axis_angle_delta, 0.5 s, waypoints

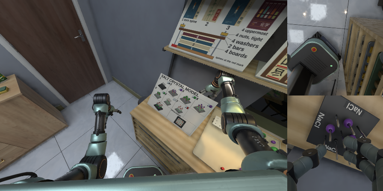R 606 -515 906, 10 0 -100, 24 97 2, 23, tips 0 -21 146, 12 20 147, -12 20 146. L 475 214 846, 0 0 -100, 73 -68 0, 126, tips 0 75 145, 12 -74 147, -12 -74 147. Base. Camera 132 -4 1499, 65 -3 -76, -4 -100 0

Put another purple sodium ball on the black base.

right position: -13.0 -11.4 -1.7; rotation: 0.14 -0.40 0.91 5.7; gripper: 3.0; thumb: 0.0 -0.4 0.0; index: 0.0 0.4 0.0; middle: 0.0 0.4 0.0
left position: 0.0 0.0 0.0
base: 0.0 0.0 0.0
